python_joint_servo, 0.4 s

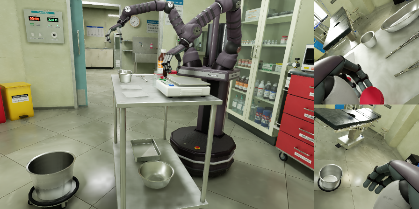R joints 42 8 5 85 2 40 -13, 500 -621 1095, 10 17 -98, 88 -48 0, 70, tips 15 -1 140, 21 84 141, 4 85 140, -12 85 136, -27 88 121. L joints -14 37 3 99 -21 17 -6, 669 54 939, -1 0 -100, -81 58 1, 43, tips 16 -11 140, 21 -69 141, 4 -70 140, -12 -63 136, -27 -66 120. Torso joints 514. Camera 1674 704 1074, -77 -57 -28, -61 79 4
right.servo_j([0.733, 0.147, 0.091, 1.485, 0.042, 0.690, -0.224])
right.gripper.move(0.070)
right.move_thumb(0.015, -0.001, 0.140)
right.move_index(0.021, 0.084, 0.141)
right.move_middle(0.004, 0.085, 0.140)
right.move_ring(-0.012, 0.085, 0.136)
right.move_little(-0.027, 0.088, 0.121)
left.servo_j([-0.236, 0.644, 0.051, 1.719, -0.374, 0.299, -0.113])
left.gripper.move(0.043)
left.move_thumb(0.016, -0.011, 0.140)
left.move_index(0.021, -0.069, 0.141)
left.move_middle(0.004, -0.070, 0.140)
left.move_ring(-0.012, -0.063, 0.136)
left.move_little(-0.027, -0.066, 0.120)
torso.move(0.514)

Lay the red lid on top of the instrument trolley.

right.servo_j([0.733, 0.146, 0.091, 1.485, 0.043, 0.692, -0.224])
right.move_thumb(0.015, 0.000, 0.140)
right.move_index(0.021, 0.085, 0.141)
left.servo_j([-0.305, 0.875, 0.016, 1.509, -0.405, 0.277, -0.043])
left.gripper.move(0.029)
left.move_thumb(0.016, -0.029, 0.137)
left.move_index(0.020, -0.058, 0.138)
left.move_middle(0.004, -0.062, 0.137)
left.move_little(-0.027, -0.065, 0.120)
